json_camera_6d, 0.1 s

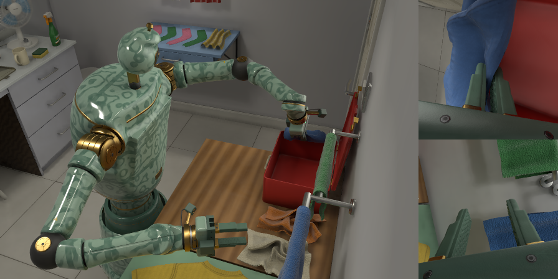R 86 248 988, 100 -5 6, 0 -79 -61, 46. L 359 -12 1429, 36 53 77, -32 84 -44, 7. Base. Camera 1026, -4 -79 -61
{"right": {"position": [0.086, 0.248, 0.988], "rotation": [-0.073, -0.610, 0.789, -0.004, -0.791, -0.611], "gripper": 0.046}, "left": {"position": [0.359, -0.012, 1.429], "rotation": [0.879, 0.088, -0.469, -0.318, 0.841, -0.438], "gripper": 0.007}, "base": [0.000, 0.000, 0.000]}

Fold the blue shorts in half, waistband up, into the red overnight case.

{"right": {"position": [0.086, 0.249, 0.988], "rotation": [-0.073, -0.610, 0.789, -0.005, -0.791, -0.612], "gripper": 0.046}, "left": {"position": [0.353, 0.007, 1.424], "rotation": [0.877, 0.088, -0.472, -0.313, 0.850, -0.424], "gripper": 0.004}, "base": [0.000, 0.000, 0.000]}
